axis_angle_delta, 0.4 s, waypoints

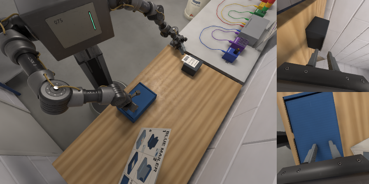R 487 75 85, -3 28 -96, 95 30 6, 39. L 307 652 82, 96 -29 -7, 9 3 100, 30. Base. Camera 776 -47 927, -38 22 -90, 53 85 -2

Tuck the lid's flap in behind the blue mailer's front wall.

right position: 0.0 -0.1 -0.2; gripper: 4.0
left position: 0.1 -0.1 -0.1; rotation: 0.42 -0.50 0.76 0.2
base: 0.0 0.0 0.0
